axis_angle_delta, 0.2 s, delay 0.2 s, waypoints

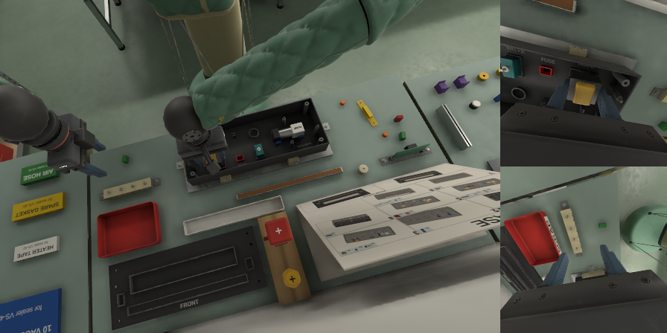R 753 -164 149, 0 0 -100, -97 -23 0, 60. L 723 86 50, 0 0 -100, 23 -97 0, 50. Camera 975 241 665, -34 -7 -94, 1 100 -8

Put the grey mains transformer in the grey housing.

right position: 0.1 0.0 -0.1; rotation: -0.92 -0.39 -0.08 0.2
left position: 0.0 0.2 0.1; rotation: -0.75 -0.63 0.17 0.2; gripper: 4.0
